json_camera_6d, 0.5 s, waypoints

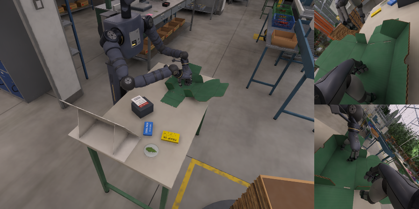R 204 -152 1367, 13 72 68, 77 -51 39, 33, tips 15 23 124, 21 71 126, 4 71 126, -13 72 122, -27 74 109. L 240 -208 1582, -4 74 67, -28 -65 71, 70, tips 14 -4 124, 22 -87 126, 4 -90 125, -12 -91 122, -28 -92 108. Base. Camera 1721, 4 -74 -68
{"right": {"position": [0.204, -0.152, 1.367], "rotation": [-0.624, -0.469, 0.625, 0.770, -0.506, 0.388], "gripper": 0.033, "thumb": [0.015, 0.023, 0.124], "index": [0.021, 0.071, 0.126], "middle": [0.004, 0.071, 0.126], "ring": [-0.013, 0.072, 0.122], "little": [-0.027, 0.074, 0.109]}, "left": {"position": [0.240, -0.208, 1.582], "rotation": [-0.959, 0.162, -0.231, -0.280, -0.651, 0.706], "gripper": 0.070, "thumb": [0.014, -0.004, 0.124], "index": [0.022, -0.087, 0.126], "middle": [0.004, -0.090, 0.125], "ring": [-0.012, -0.091, 0.122], "little": [-0.028, -0.092, 0.108]}, "base": [0.000, 0.000, 0.000]}

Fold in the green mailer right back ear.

{"right": {"position": [0.228, -0.148, 1.363], "rotation": [-0.892, -0.163, 0.421, 0.404, -0.705, 0.583], "gripper": 0.034, "thumb": [0.015, 0.022, 0.124], "index": [0.021, 0.071, 0.126], "middle": [0.004, 0.071, 0.126], "ring": [-0.013, 0.072, 0.122], "little": [-0.027, 0.074, 0.109]}, "left": {"position": [0.240, -0.201, 1.590], "rotation": [-0.958, 0.162, -0.235, -0.283, -0.657, 0.699], "gripper": 0.071, "thumb": [0.016, -0.005, 0.124], "index": [0.021, -0.089, 0.126], "middle": [0.004, -0.090, 0.126], "ring": [-0.012, -0.091, 0.122], "little": [-0.028, -0.093, 0.108]}, "base": [0.000, 0.000, 0.000]}
